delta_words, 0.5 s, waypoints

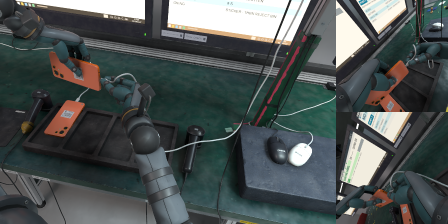R -135 360 512, -86 -6 50, 49 15 86, 0, tips 15 41 124, 16 56 125, 7 45 63, -10 43 56, -22 42 51. L -216 356 542, 18 98 -8, -68 6 -74, 3, tips 17 -47 123, 21 -67 128, 4 -62 127, -15 -57 120, -26 -53 107. Camera 1409, 5 66 75, 100 -8 0

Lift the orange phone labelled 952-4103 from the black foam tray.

R left 1 down 6 away 1 tipright 3t502518493i503481492r500500501l501499501 L right 1 up 1 near 1 tipaway 0 close 3t497486494i500508498m500504498r500501500l502501499
